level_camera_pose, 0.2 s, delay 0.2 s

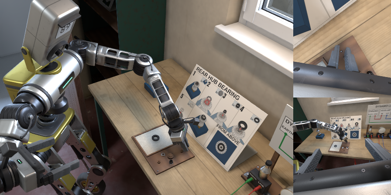R -222 578 452, 69 26 67, 71 -10 -70, 110. L 176 988 805, 37 92 -11, -28 0 -96, 15. Base. Camera 1019, 0 65 76, 100 0 0
R444644363569526567571490430110 L544747451537592489472500404015 B500500500

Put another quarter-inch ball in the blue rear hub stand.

L545748451537592489472500404015
